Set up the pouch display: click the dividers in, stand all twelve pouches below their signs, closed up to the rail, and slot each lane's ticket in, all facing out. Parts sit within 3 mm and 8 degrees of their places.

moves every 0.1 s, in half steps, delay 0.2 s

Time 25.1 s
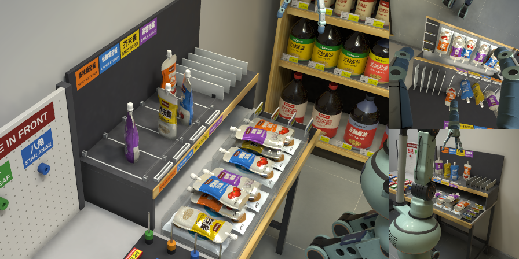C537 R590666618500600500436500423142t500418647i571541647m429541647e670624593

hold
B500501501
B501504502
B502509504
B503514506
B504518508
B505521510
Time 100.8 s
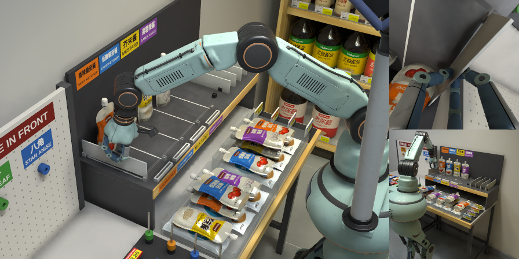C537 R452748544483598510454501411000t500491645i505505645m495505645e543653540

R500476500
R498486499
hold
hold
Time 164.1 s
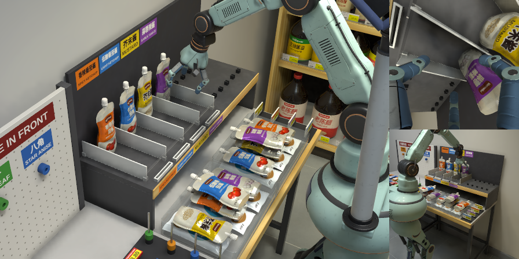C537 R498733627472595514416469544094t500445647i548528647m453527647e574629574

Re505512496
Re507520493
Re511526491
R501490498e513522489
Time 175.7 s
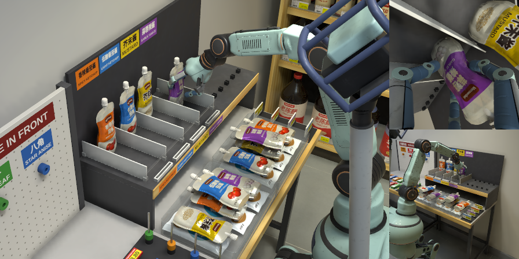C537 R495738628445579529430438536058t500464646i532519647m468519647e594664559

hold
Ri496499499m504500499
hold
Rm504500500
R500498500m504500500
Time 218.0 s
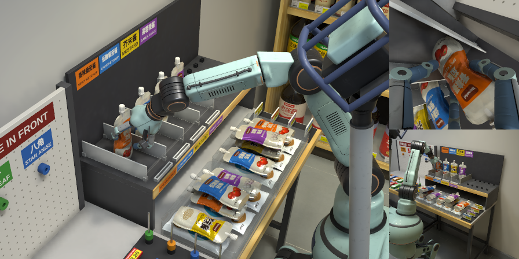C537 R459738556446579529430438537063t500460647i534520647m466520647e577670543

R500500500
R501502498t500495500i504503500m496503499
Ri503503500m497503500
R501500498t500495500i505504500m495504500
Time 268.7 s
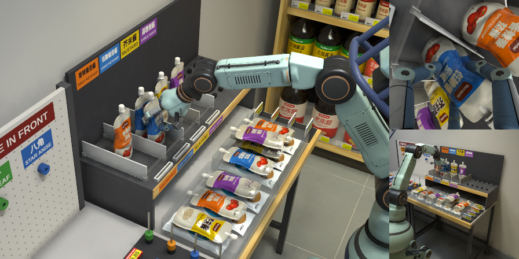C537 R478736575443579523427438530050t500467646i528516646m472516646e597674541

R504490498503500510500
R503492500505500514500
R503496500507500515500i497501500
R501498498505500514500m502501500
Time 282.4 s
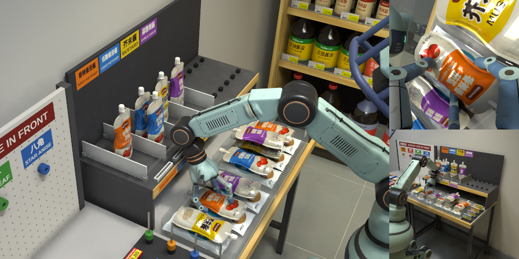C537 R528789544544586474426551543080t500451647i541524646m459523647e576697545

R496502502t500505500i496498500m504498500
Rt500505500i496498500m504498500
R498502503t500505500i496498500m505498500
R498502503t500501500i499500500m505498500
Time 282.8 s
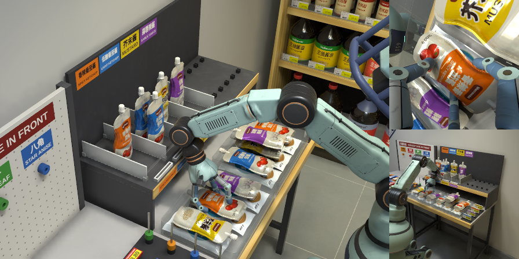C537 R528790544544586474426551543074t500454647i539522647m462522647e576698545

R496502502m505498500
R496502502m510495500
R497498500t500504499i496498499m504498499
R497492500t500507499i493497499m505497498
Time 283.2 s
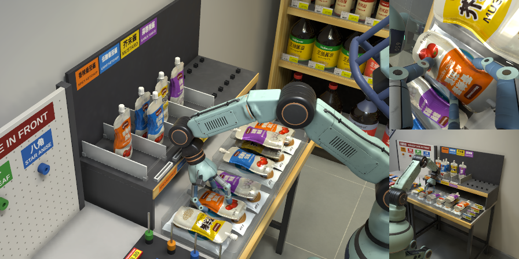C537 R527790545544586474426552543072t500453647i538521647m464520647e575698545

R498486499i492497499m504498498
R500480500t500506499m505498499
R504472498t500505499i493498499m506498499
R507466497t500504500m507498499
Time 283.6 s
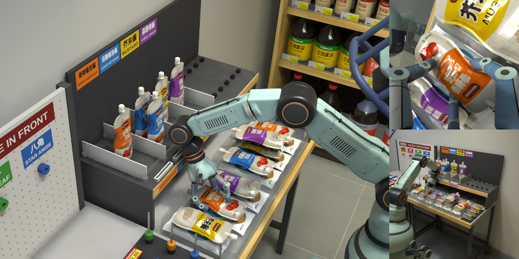C537 R527788545544586474426551543064t500457646i535519646m466518646e575698545

R508464496t500503500i493497499m507497499
R506464495t500503501i496498500m504499500
R505478496t500511501i500501500m509496500
Rt500511501
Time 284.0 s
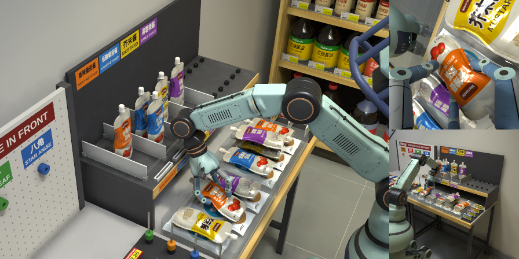C537 R528781544544586474426551543059t500462646i533519646m468517646e578694544

Rt500501500i494497499m505498499
R500500500t500502499i497499499m502500499
Rt500502499i498499499m503499499
Rt500508499i494497499m509496498
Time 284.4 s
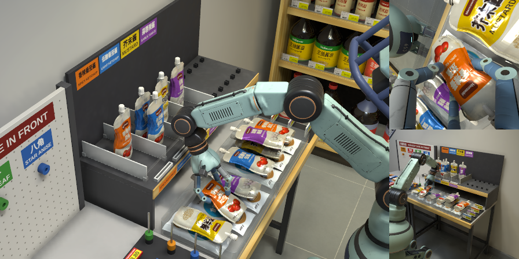C537 R529779544544586474426551543054t500470647i536520647m470516647e579692544

R500498500t500506499
Rm509495497
Rt500499500i497499499m504499499
Rt500502500i493497499m507497498
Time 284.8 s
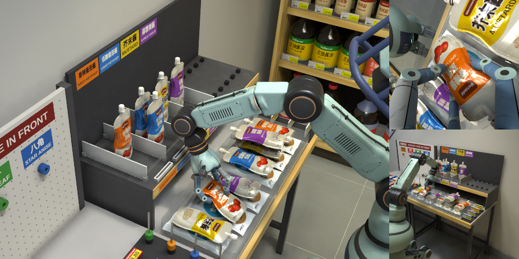C537 R529779544544586474426551543048t500477646i535520647m472515647e579692544

R500498500t500499500i496499499m503499499
Rt500502499i492496498m507497498
hold
Rt500502500
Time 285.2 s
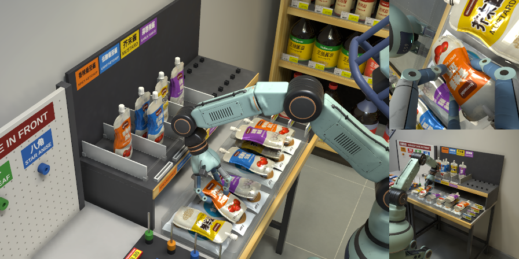C537 R529779544544586474426551543047t500477645i535519647m472515647e579692544

hold
hold
Rt500501500m507497498
Ri493497499
hold
Rt500501500m507497498
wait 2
R501498498t500499500m506498499
R501496498t500494501i494498500m502500500
R501496498t500488501i496499500m497503500
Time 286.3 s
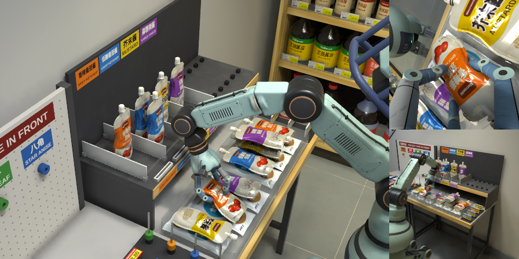C537 R529779544544586474426551543043t500479646i533518646m474514647e579692544

R502496497t500490501i495498500m499502500
Rt500490500i498501499m496504499
R503498500t500495500i498500499
R503498500t500493500i501502499m496504498
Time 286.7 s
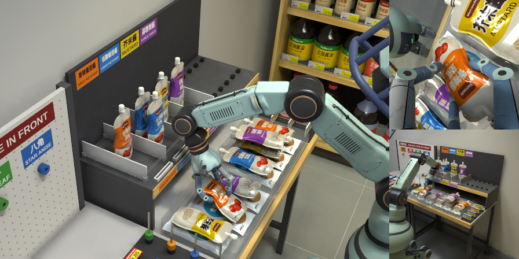C537 R529779543544586474426551543054t500468647i533518647m469517648e580692544

R503496500
R504496498t500494500i504502499m495503499
Rt500495500i504501499
R503498500t500494500i506502499m494503500
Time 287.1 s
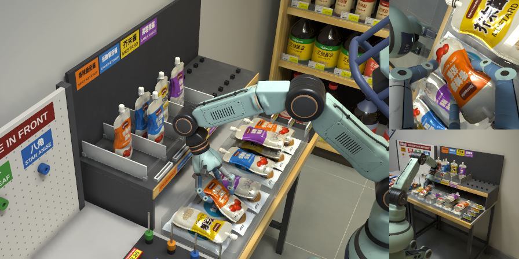C537 R530778543544586474426551543066t500461647i535522647m464522646e580691544

R503496500t500495500i506501500m495502500
R502496497t500495500i507502500m494503500
R502498497t500495500i506502500m497501500
Rt500495500i503502500
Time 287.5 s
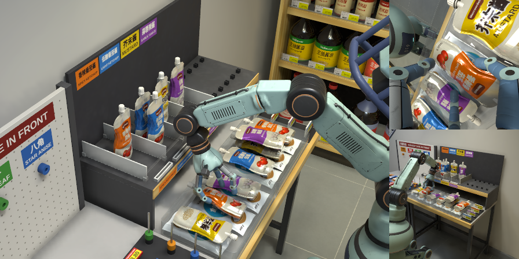C537 R531778543544586474426551543080t500454647i542524646m457525646e581690543

R503498500t500495500m499500500
Rt500495500i502502501m497502501
R504498498
Rt500495500i504503500m495503500
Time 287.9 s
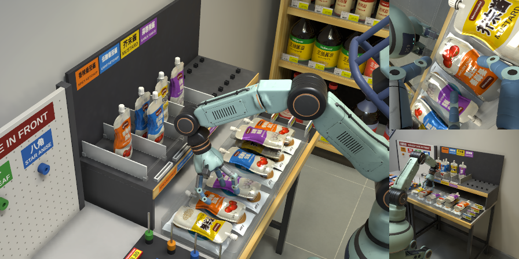C537 R531777542544586474426551543088t500448647i546526646m455526646e581690543

R501498498
R492498504
R483496510i501500500
R486498509
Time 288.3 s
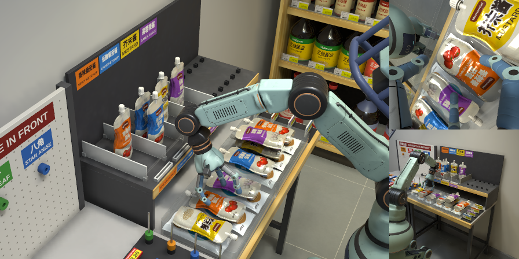C537 R531777542544586474426551543099t500443647i549529647m450529646e582689543

hold
hold
R500500500
hold
R496508495503498500500
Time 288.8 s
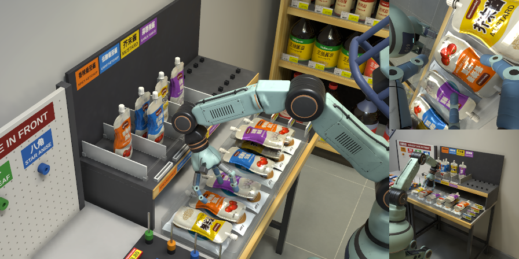C537 R529777543544586474426551543100t500442647i550529647m450529646e580691544

R494518488506496502500
R495530486508498503500
R497534493
R498534499
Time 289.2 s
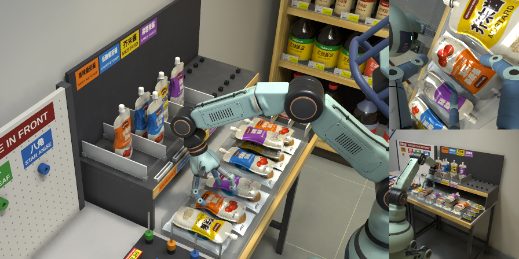C537 R528779542544587477425549543100t500442647i550529647m450529646e579692543

R498532499
R500526497
R500524497500498500500t500503500i498499500m503498500
R498516499t500504500i496498500m505497500
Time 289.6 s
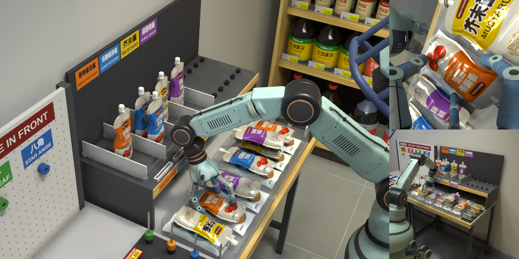C537 R528786541544587478425549544099t500442647i550529647m450529646e577694542

Rt500502500i498499500m503498500
R499502502t500503500i498499500m503498500
R499502502i497498500m504497500
R497502500t500503500
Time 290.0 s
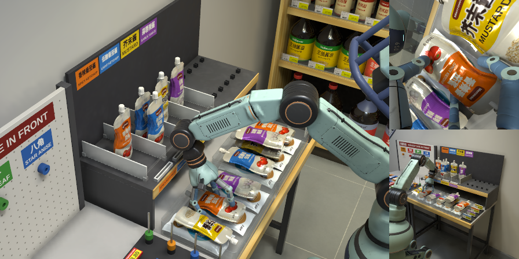C537 R528789541544587478424549544091t500445647i545527647m453527646e576695542

R497502500t500503500i496497500m505497500
R497502500t500505500m504498500
R496502502t500505500i496497500m505498500
R496504502t500505500m504498500
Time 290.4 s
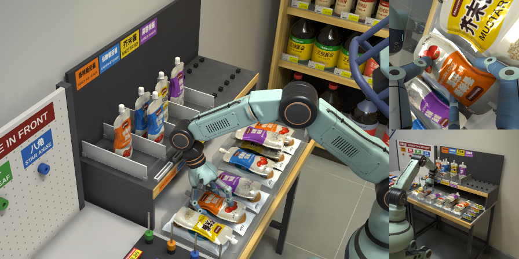C537 R527789542544587479424549544082t500449647i541524647m458524646e576696542

Rt500505500i496498500m504498500
R499502502t500505500i496498500m504498500
R496502502t500508500i495498500m504498500
Rt500510500i495498500m504498500
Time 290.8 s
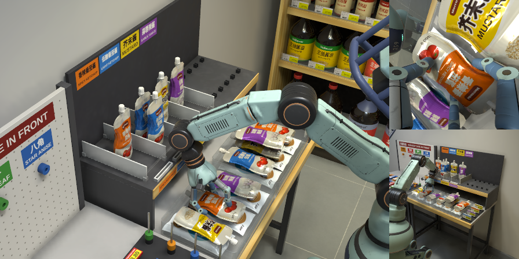C537 R527790542544587479424549544073t500452647i537521647m462522646e576697542

R496504502t500500499i495498500m504497500
Rt500499499i496497500
R496502502i496497500m507496500
R496498502t500501500i495498500m500501500
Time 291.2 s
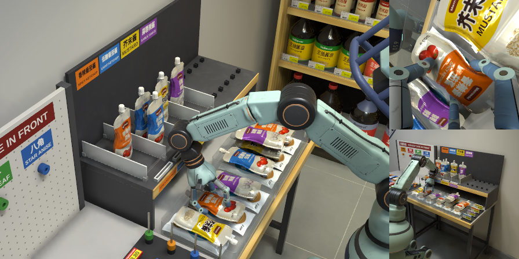C537 R526790542544587478424549544068t500452647i533519647m465520646e575698543

R499494502t500501500i495498500
R500486500t500501500i494498500
R500480500i494497499
R503474500i494497499
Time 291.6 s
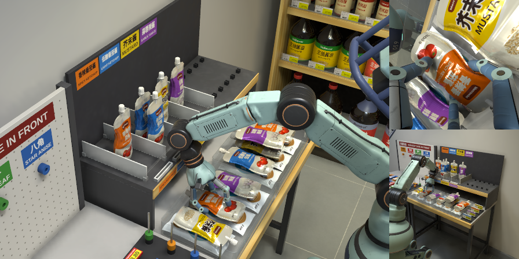C537 R526789542544587479424549544068t500450647i531517647m464520647e575698543

R505468496t500502500i495498498m504499499
R508464496t500505500i493497498m508497499
R508462496t500508500i494498499m508496500
R505474496t500512500i495498500m511494500
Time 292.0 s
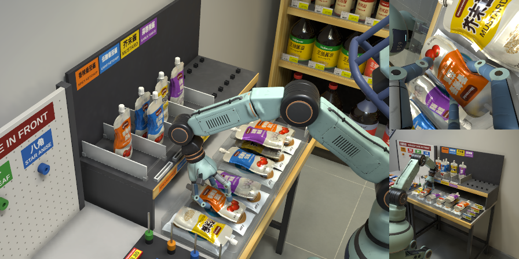C537 R527784542544587479424548544065t500452647i528515647m463521647e577695542

Rt500512500m511494500
Rt500512500m501500499
R500500500t500503499i495498498m504498498
Rt500503499i488495496m510494497
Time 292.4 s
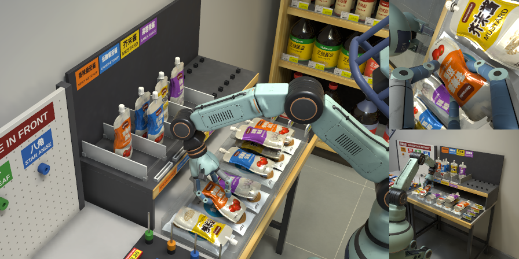C537 R528779541544587479424549544052t500465647i528515648m469517648e579692542

Rt500505500i495498499m502499499
Rt500503500i498500499
R503492500500500503500t500503500
R504486498502500504500t500501500i494498498m506498499
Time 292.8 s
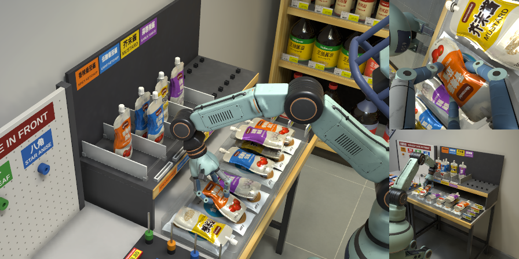C537 R528779541544587479424549544048t500471646i527514648m467518647e579692542

R509474494510500520500t500503499i490495497m510495498
R514464491520500537500t500502500i494498499m508496499
R520458490525498548500t500501500i496499499m503499499
R520458490527498552500t500503499i492497497m507497498
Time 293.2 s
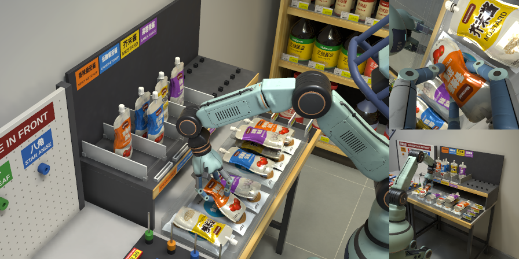C537 R529776541534592483420538546046t500474646i526514647m468518647e583686540

R520454490527500554500t500499500i495499498m504499499
R518448488527500554500t500502500i491496497m509496498
R514442491523498544500
R509434491518498533500
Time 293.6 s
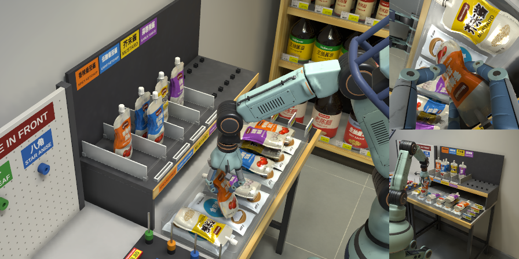C537 R532768539496600503413496549045t500475645i526513647m467518647e607666535

R495428494512500524500t500499501i498502500m501501500
R483426493510500517500t500501500i494500499m506499499
R464422491508498513500t500503499i492499498m508497498
R447418491507498510500i491498497
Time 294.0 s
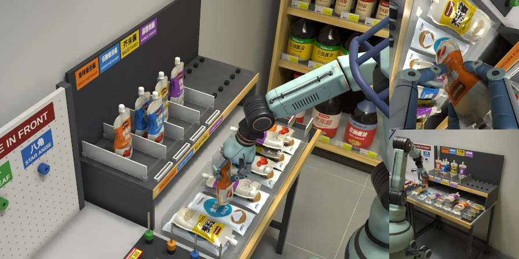C537 R532753538473595515417469546044t500476646i526512647m467517647e627659533

R433416491506498509500t500500501i495500499m504500499
R424418492505500511500t500502499i492498497m508498498
R422422495506500512500
R420428499508498513500i491498497
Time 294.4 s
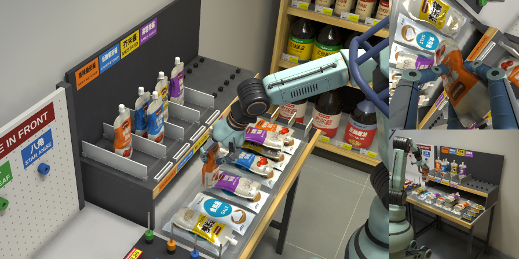C537 R520735536465592519419461543041t500478646i525511647m468516647e626659532

R418442505508498516500t500502500
R415454515510498517500
R418472525508500516500
R421486531507500517500
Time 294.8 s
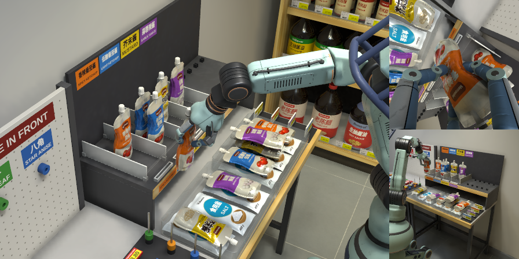C537 R502721536456587523423451541038t500479645i524510646m469515647e616662530

R424496537508498516500
R426502541508500513500
R431504537504500508500
R442502532
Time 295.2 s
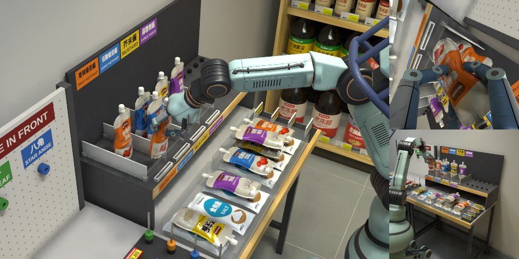C537 R484718543448581527428441537038t500479646i524510646m469515647e605668530

R458500524
R475500514
R490498507
hold
